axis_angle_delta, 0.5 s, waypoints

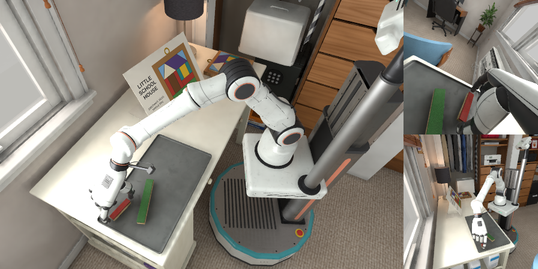R 686 278 810, -1 0 -100, 55 84 0, 65, tips 22 8 177, 21 126 178, 9 62 105, -14 57 93, -30 55 84. Base. Camera 388 651 1760, 0 -61 -79, -100 -3 3

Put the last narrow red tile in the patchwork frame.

position: -0.1 0.0 -0.5; rotation: 0.53 -0.83 -0.18 0.1; gripper: 6.0; thumb: 0.0 0.5 0.0; index: 0.0 -0.6 0.0; middle: 0.0 0.0 0.0; ring: 0.0 0.0 -0.1; little: 0.0 0.1 -0.1
